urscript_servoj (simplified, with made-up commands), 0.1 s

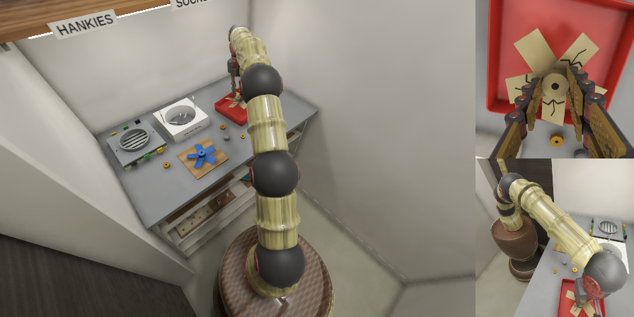R joints 33 44 10 47 0 79 -144, 684 -421 900, 0 0 -100, -93 -36 0, 31. Torso joints 29. Base. Camera 35 138 1513, 45 -39 -80, -65 -76 0
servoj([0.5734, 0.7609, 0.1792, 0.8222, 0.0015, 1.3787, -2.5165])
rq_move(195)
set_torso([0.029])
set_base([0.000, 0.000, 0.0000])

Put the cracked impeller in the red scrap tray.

servoj([0.5882, 0.8017, 0.1600, 0.7786, 0.0013, 1.3937, -2.5171])
rq_move(209)
set_base([0.000, 0.000, -0.0002])
